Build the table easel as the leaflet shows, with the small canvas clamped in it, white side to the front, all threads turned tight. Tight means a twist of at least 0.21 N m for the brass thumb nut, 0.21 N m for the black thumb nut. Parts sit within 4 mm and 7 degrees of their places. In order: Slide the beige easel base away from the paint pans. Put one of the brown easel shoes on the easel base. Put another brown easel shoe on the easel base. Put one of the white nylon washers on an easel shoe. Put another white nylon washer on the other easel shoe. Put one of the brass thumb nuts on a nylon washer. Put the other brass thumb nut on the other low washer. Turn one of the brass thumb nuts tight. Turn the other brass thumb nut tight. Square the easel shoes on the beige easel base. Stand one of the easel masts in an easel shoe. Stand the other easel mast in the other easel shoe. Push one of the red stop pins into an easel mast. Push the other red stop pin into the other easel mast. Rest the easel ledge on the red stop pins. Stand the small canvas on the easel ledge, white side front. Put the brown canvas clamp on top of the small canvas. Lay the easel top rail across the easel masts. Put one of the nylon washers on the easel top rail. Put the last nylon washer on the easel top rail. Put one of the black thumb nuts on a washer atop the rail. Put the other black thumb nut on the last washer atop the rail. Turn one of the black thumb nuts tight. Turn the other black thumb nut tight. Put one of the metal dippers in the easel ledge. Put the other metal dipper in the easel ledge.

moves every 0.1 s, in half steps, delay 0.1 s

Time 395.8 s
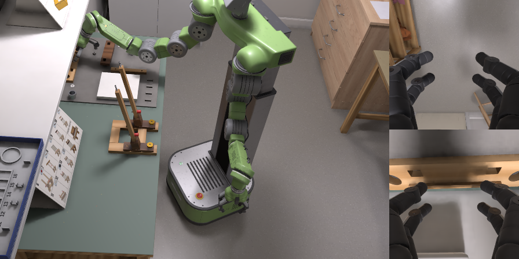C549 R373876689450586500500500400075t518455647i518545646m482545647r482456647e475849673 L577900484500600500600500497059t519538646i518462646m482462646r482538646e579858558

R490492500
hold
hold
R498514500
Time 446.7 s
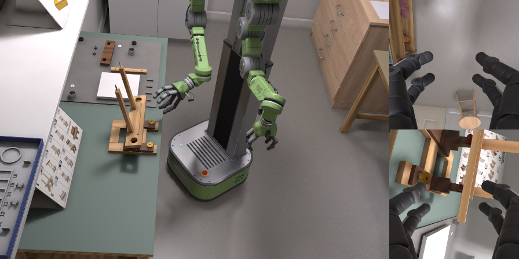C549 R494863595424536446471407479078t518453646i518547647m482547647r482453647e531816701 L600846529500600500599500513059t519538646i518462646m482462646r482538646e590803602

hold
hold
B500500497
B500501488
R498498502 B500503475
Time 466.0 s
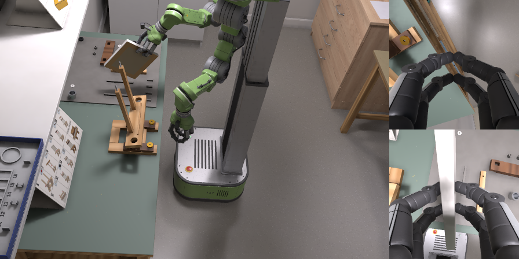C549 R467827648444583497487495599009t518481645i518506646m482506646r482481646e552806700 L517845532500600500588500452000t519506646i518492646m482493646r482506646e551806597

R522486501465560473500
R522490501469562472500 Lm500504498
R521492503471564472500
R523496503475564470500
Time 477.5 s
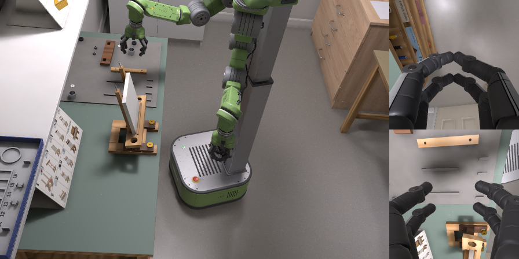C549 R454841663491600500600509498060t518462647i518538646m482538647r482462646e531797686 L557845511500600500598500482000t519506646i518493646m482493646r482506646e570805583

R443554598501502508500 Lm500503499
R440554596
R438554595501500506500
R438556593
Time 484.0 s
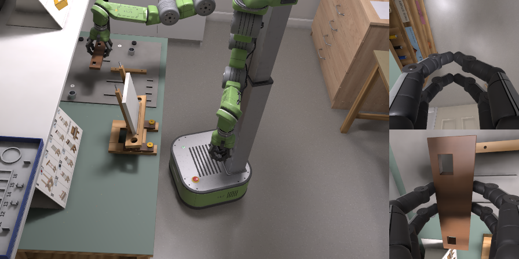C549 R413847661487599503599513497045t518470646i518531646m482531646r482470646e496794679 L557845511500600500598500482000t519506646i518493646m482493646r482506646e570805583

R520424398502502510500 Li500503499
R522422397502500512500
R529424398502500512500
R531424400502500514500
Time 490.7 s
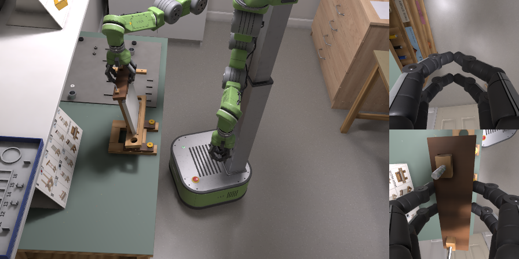C549 R453806573510600500600490499045t519470646i518531646m482531646r482470646e495759632 L557845511500600500598500482000t519506646i518493646m482493646r482506646e570805583

R507520505
R505510503
R503502504500500500500
hold
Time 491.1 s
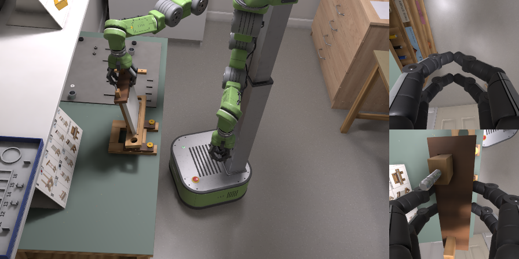C549 R454810573510600500600490499045t519470646i518531646m482531646r482470646e496763632 L557845511500600500598500482000t519506646i518493646m482493646r482506646e570805583

hold
R503492504t500518495i499472490m499472491r499527491 L502494502
Rt500506499i500490498m500490498r500510498
Rt500499500i500501500m500501500r500499500
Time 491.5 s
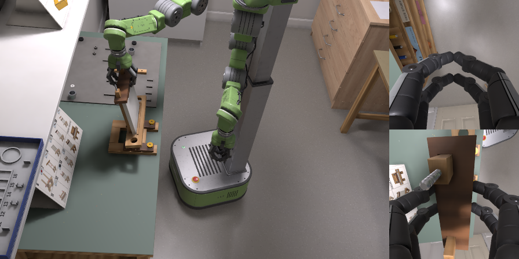C549 R454810573510600500600490499045t519470646i518531646m482531646r482470646e496762632 L557844510500600500598500482000t519506646i518493646m482493646r482506646e570805583

Rt500499500i500501500m500501500r500499500 L501498504
Rt500498500i500501500m500501500r500499500
Rt500498500i500502500m500502500r500498500
Rt500495500i500505500m500505500r500495500
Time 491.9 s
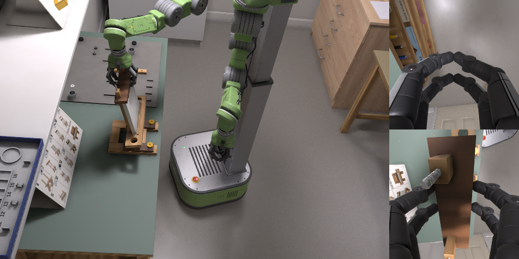C549 R454810573510600500600490499050t519467646i518533646m482533647r482467646e496762632 L557844511500600500598500482000t519506646i518493646m482493646r482506646e570805583

Rt500495500i500505500m500505500r500494500
Rt500497500
Rr500498500
R501496504
R499480504
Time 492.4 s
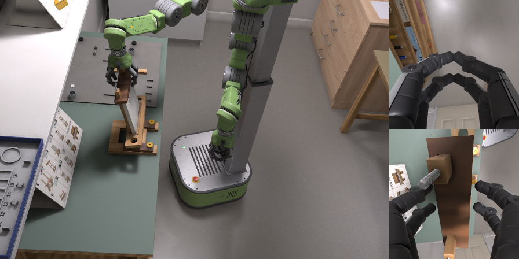C549 R454810573510600500600490499059t519462646i518538646m482538647r482462646e496762632 L557844511500600500598500482000t519506646i518493646m482493646r482506646e570805583

R503464504
R525460502
R551466504
R572472505
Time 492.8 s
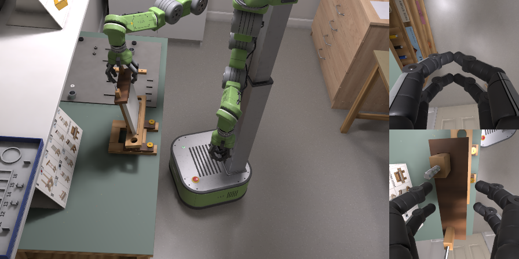C549 R456804573510600500600490499059t519462646i518538646m482538647r482462646e497759632 L557844511500600500598500482000t519506646i518493646m482493646r482506646e570805583

R580474504
R573478503
R561482505
R535490505
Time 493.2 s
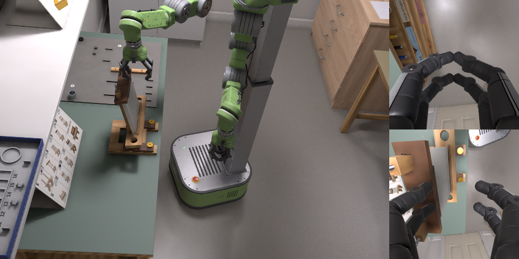C549 R471799573509600500600491499059t519462646i518538646m482538647r482462646e506759635 L557844511500600500598500482000t519506646i518493646m482493646r482506646e570805583

hold
hold
hold
hold
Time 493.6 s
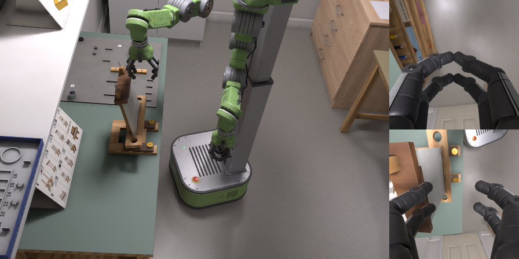C549 R475798573510600500600490499059t519462646i518538646m482538647r482462646e508758636 L557844511500600500598500482000t519506646i518493646m482493646r482506646e570805583

hold
R505500503
R505504503
hold
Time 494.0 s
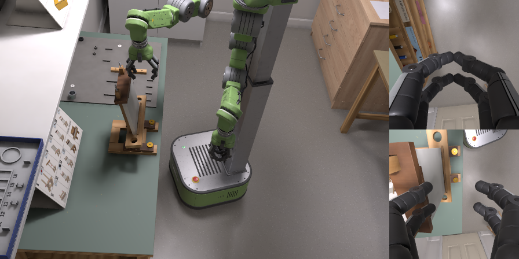C549 R475798573510600500600490499059t519462646i518538646m482538647r482462646e508758636 L557844511500600500598500482000t519506646i518493646m482493646r482506646e570805583

Li500503498
hold
hold
R518522501497506494500t500504500i500496500m500496500r500504500e503516506 Li500503499
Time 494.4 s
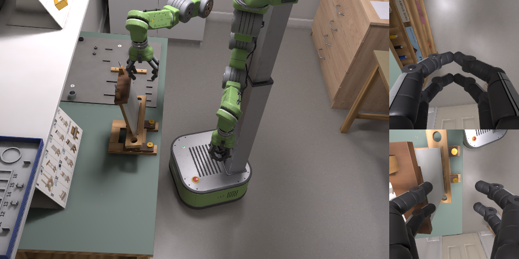C549 R475798573510600500600490499059t519462646i518538646m482538647r482462646e508759636 L557844511500600500598500482000t519505646i518492646m482493646r482506646e570805583

R536548500492514487500t500509500i500491500m500490500r500509500e509538517
R551578512486520474500t500512500i500488500m500488500r500512500e510568539 L503498504e500500498
R557594527480526463500t500507500i500492500m500492500r500508500
R555598554477532455500t500507499i500490498m500490498r500510498
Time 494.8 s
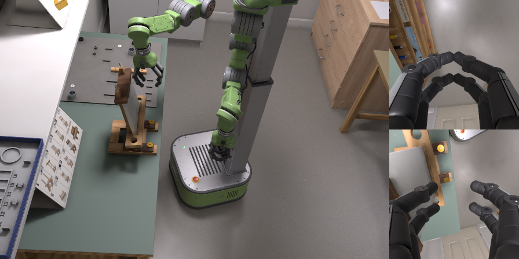C549 R483810574522597492597477490042t519472646i518529647m482529647r482471646e510766640 L557845510500600500598500482000t519505646i518492646m482493646r482506646e570805583

R543592578479534457500t500501500i500499500m500498500r500501500
R511584593491536471500t500502500i500497500m500496500r500503500
R479578598504538489500t500510497i500486496m500485496r500514496
R459574598516536499500t500501500i500499500m500499500r500501500e520534562
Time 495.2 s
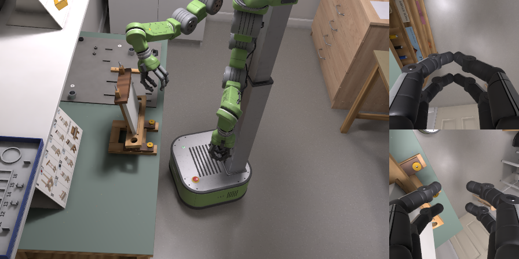C549 R489829589540588473583453470034t519475646i518525646m482524646r482475646e514790659 L557844511500600500598500482000t519505646i518492646m482493646r482506646e570805583

R453572599521534505500t500504499i500494499m500493498r500506499 Li500504499
R451568599523534506500t500495502i500507502m500507502r500493502
R449566601524536508500r500496502 Lr500496498
R447562603522536511500
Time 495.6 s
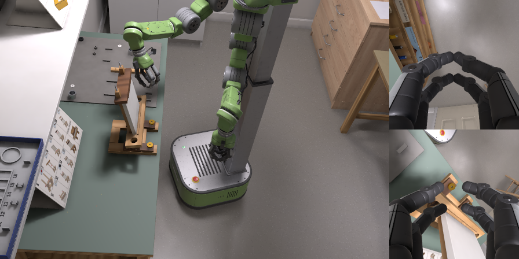C549 R478844610531592477573461443027t519478646i518521645m482520645r482479645e519797670 L557845511500600500598500482000t519506646i518493646m482493646r482506646e570804583

R446560606522536511500i500502501m500503501r500498501
R448558605522536511500
R450556607522538511500
R455554610524540512500
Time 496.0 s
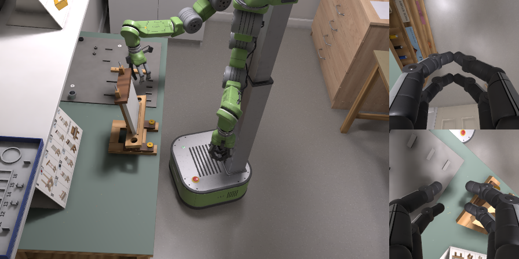C549 R467857631519597484557476421032t519476647i518524647m482524647r482476647e522802678 L557844511500600500598500482000t519506646i518493646m482493646r482506646e570804583

R457552614524540512500
R463550615524540512500
R470548618524542512500
R474546619525542514500
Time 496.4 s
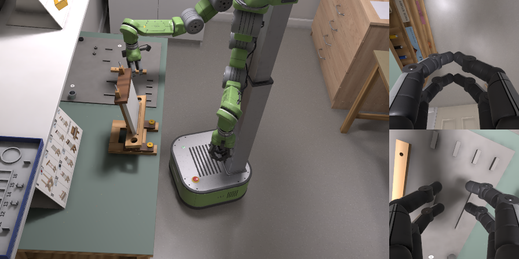C549 R458868655508600496532494405032t519476647i518524647m482524647r482476647e525806683 L557844511500600500598500482000t519506646i518493646m482493646r482506646e570804583

R480544617522540513500
R488538601520534511500 Lr500497499
R492528580518526509500
R497514545511514506500
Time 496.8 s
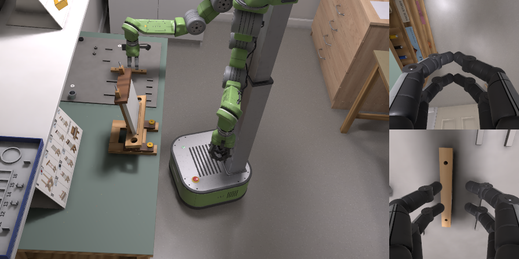C549 R454877678501600509505509401032t519476647i518524647m482524647r482476647e528810687 L557844511500600500598500482000t519506646i518493646m482493646r482506646e570804583

R499502516
hold
hold
hold
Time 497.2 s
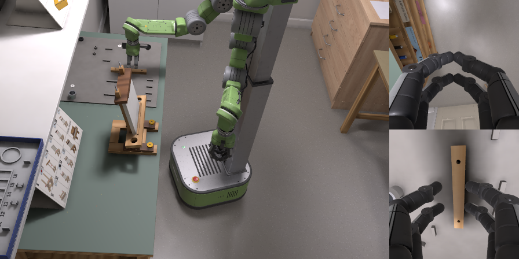C549 R454878682500599512501512401032t519476647i518524647m482524647r482476647e529811687 L557844511500600500598500482000t519506646i518493646m482493646r482506646e570804583

hold
R500500500
R500500498
hold
hold
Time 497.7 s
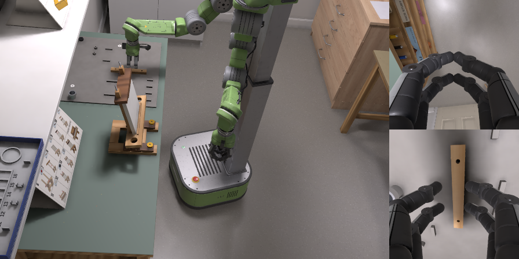C549 R453878681500599512501512401032t519476647i518524647m482524647r482476647e529811687 L557844511500600500598500482000t519506646i518493646m482493646r482506646e570804583

hold
R500520502e500518500 L502504502
R502538500
R502546500
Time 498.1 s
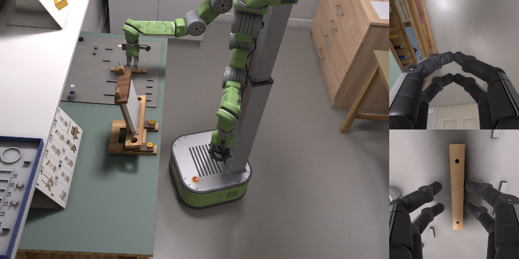C549 R453881681500599512501512401032t519476647i518524647m482524647r482476647e529812687 L557845511500600500598500482000t519506646i518493646m482493646r482506646e570805583

R500542498
R502540500
R502530502
R502516502500500502500
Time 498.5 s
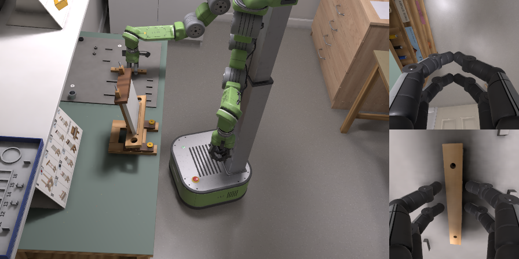C549 R453890681500599512501512401032t519476647i518524647m482524647r482476647e528815687 L557845511500600500598500482000t519506646i518493646m482493646r482506646e570806583

hold
Rt500505500i500496500m500496500r500505500
Rm500496500
Rt500505500m500496500r500505500
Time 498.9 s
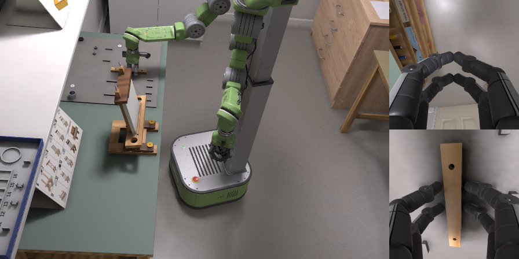C549 R453890681499599512501512401028t519478647i518522646m482522646r482478647e528815687 L557845511500600500598500482000t519506646i518493646m482493646r482506646e570806583

Rt500505500i500496501m500496501r500505500
Rt500505500m500496501r500505500
Rt500501499i500501500m500500501r500501499
Rt500509496i500487495m500487495r500514494
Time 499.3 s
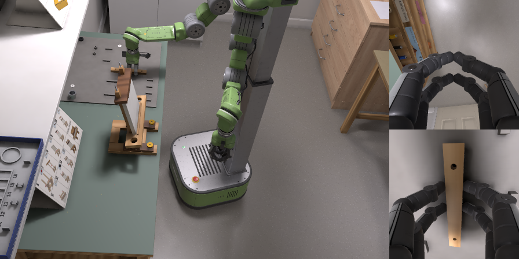C549 R453890680499599512501512401021t519482647i518520647m482519647r482482647e528815687 L557845511500600500598500482000t519506646i518493646m482493646r482506646e570806583

Rt500518492i500474488m500474487r500527487
Rt500524488i500465481m500465480r500535481
Ri500467483m500467482r500534482
Rr500533482
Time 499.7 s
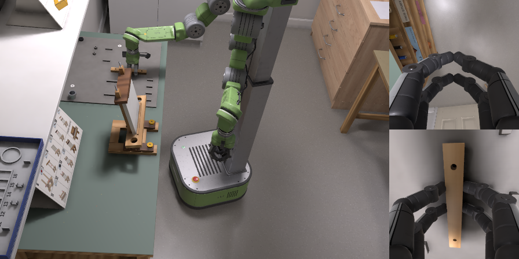C549 R453891681499599512501512401018t519484646i518518645m482517645r482484646e528815687 L557845511500600500598500482000t519506646i518493646m482493646r482506646e570806583

Rt500522489
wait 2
R500482502
R497460494500498500500
R479438467497490505500
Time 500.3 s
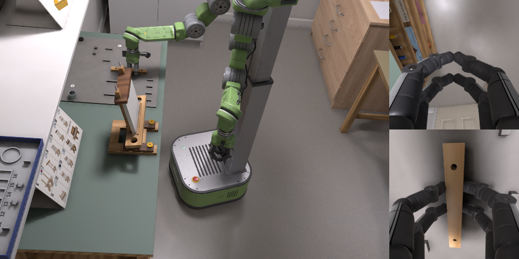C549 R453888681499599512501512401018t519484645i518518645m482517646r482484646e528815687 L557845511500600500598500482000t519506646i518493646m482493646r482506646e570806583

R464430439495482507500
R457422418493478507500
R459418409493476507500
R465416406491476507500
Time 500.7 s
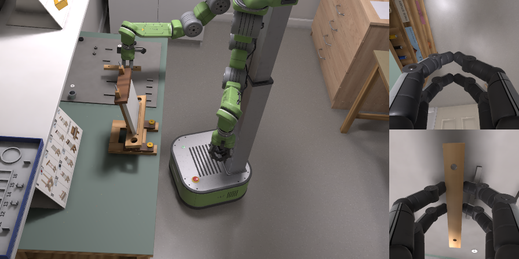C549 R445874667494599508513509401018t519484645i518518645m482517646r482484646e524812685 L557845511500600500598500482000t519506646i518493646m482493646r482506646e570806583

R469416406491476507500
R471416407491474507500
R471418407493472509500
R467416406493468509500
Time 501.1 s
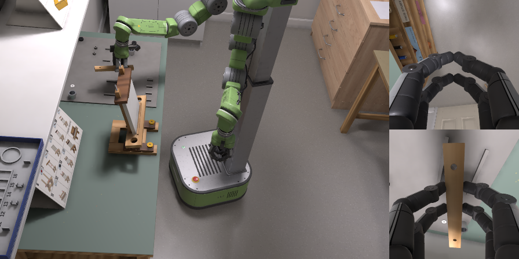C549 R438856647487599501531505405018t519484645i518518645m482517646r482484646e517807678 L557845511500600500598500482000t519506646i518493646m482493646r482506646e570806583

R465418406495468509500
R463414409498468510500
R466414410498468510500
R470408414498468510500
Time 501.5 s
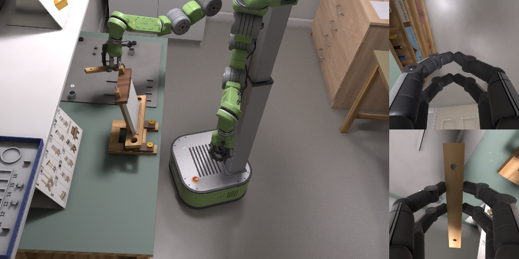C549 R431839626481598496552507415018t519484645i518518645m482517646r482484646e508799669 L557845511500600500598500482000t519506646i518493646m482493646r482506646e570806583

R476404415498468510500
R483402418498468512500e470436452 Le500502500
R487402419498468512500
R495400418500466510500
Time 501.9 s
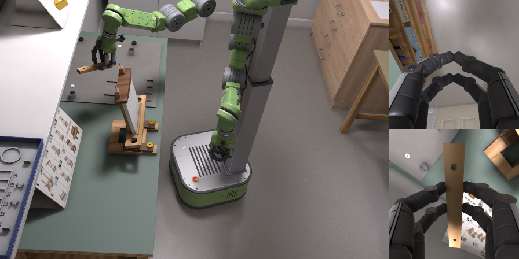C549 R425819607475596490570511429018t519484645i518518645m482517646r482484646e500787659 L557845511500600500598500482000t519506646i518493646m482493646r482506646e570806583

R503400418501466508500
R517402416503462504500
R535408415507458495500
R556414420510454488500
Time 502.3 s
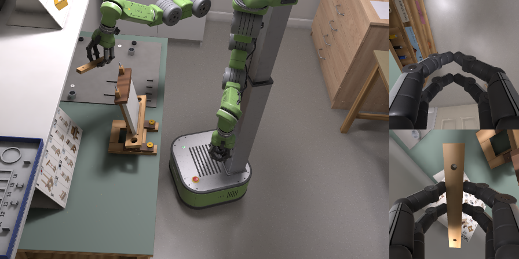C549 R427799589475596485586515450018t519484645i518518645m482517646r482484646e495772648 L557845511500600500598500482000t519506646i518493646m482493646r482506646e570806583

R572420428514452484500
R588438444517450477500
R597460458518450473500
R586496482518460473500e507464469
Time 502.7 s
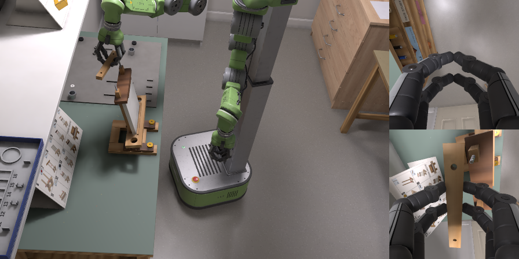C549 R443785575493599491599505485018t519484645i518518645m482517646r482484646e495751637 L557845511500600500598500482000t519506646i518493646m482493646r482506646e570806583

R565522500515474477500e503500477 Lr500496498
R535526507510488484500
R511510506503496493500
hold
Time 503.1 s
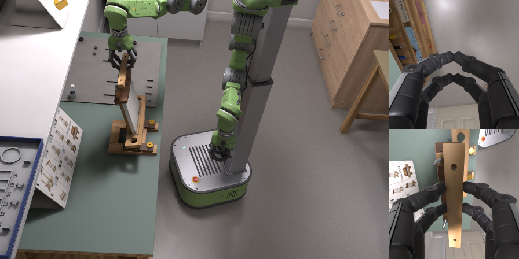C549 R455787573508600500600492501018t519484645i518518645m482517646r482484646e497746632 L557845511500600500598500482000t519506646i518493646m482493646r482506646e570806583

hold
hold
R505498503i500467483m500467482r500532483
R494500503
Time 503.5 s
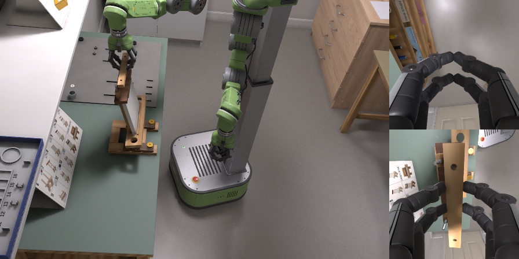C549 R455788574508600500600492501018t519484645i518518645m482517645r482484646e496746632 L557845511500600500598500482000t519506646i518493646m482493646r482506646e570806583

R476504504500498500500
R466506505
R468510505
R480510503
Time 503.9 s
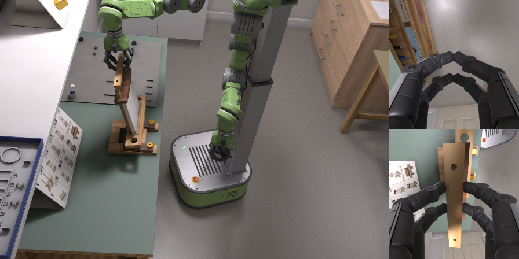C549 R450789574508600500600492502018t519484645i518518645m482517645r482484646e494745631 L557845511500600500598500482000t519506646i518493646m482493646r482506646e570806583

R492504503498500500500 Lr500497499
hold
hold
hold
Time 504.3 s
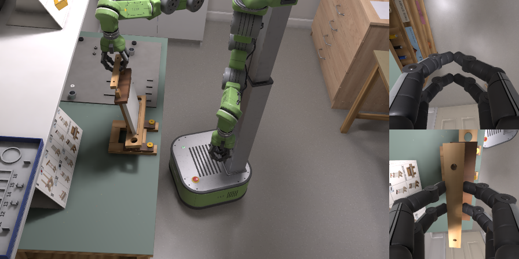C549 R448790573508600500600492502018t519484645i518518645m482517645r482484646e492746631 L557845511500600500598500482000t519506646i518493646m482493646r482506646e570806583

Li500503498
hold
R503496506
R503494508
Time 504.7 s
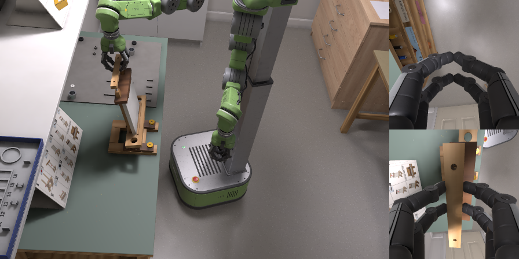C549 R448790573508600500600492502018t519484645i518518645m482517645r482484646e492746631 L557845511500600500598500482000t519505646i518492646m482493646r482506646e570806583

hold
hold
hold
hold
R502502502500500498500
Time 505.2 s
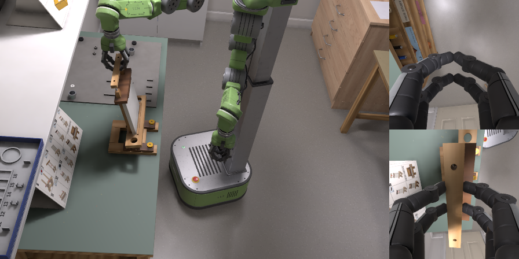C549 R448790574508600500600492502018t519484645i518518645m482517645r482484646e492746631 L557845511500600500598500482000t519505646i518492646m482493646r482506646e570806583

R502508502
R502508502
R505508503
hold
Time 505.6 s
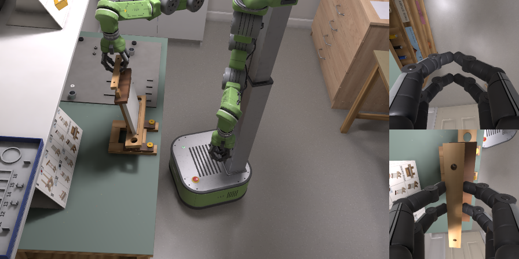C549 R448791573509600500600491502018t519484645i518518645m482517645r482484646e492747631 L557845511500600500598500482000t519505646i518492646m482493646r482506646e570806583

hold
hold
hold
R505510505
R507520505
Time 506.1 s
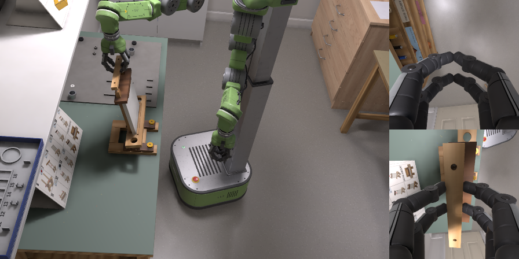C549 R448792574509600500600491502018t519484645i518518645m482517645r482484646e492747631 L557845511500600500598500482000t519505646i518492646m482493646r482506646e570806583

R509524505
R507520503t500521490i500467482r500532484
R507518505
R505512503
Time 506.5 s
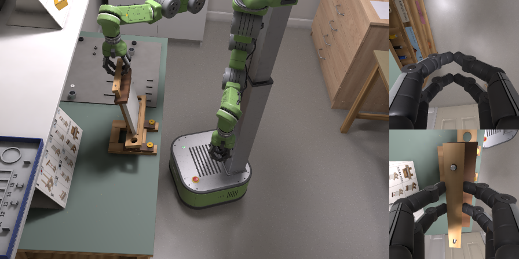C549 R449796574509600500600491502018t519484646i518518645m482517645r482484646e493752631 L557845511500600500598500482000t519505646i518492646m482493646r482506646e570806583

Li500504499
R503500504
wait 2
R503502504t500511496i500482493m500482493r500517494
Rt500501500i500499500m500499500r500501500
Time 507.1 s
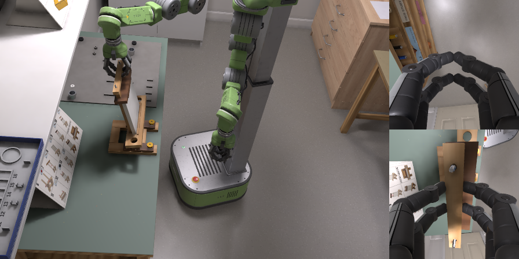C549 R450798574509600500600491502018t519484646i518518645m482517645r482484646e493753632 L557845511500600500598500482000t519506646i518493646m482493646r482506646e570806583

Rt500499500i500501500m500501500r500499500
Rt500499500i500502500m500502500r500499500
Rt500499499i500502500m500502500r500499499
Rt500498500i500502500m500502500r500498500
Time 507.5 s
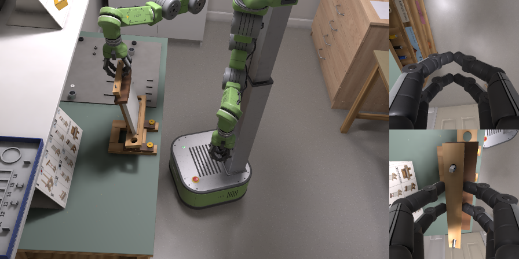C549 R450798574509600500600491502022t519482646i518520646m482519646r482481646e493753632 L557845511500600500598500482000t519506646i518493646m482493646r482506646e570806583

Rt500497500i500503500m500503500r500497500
R503496504500500500500t500498500i500502500m500502500r500498500
Rt500497500i500501500r500497500
Rm500501500
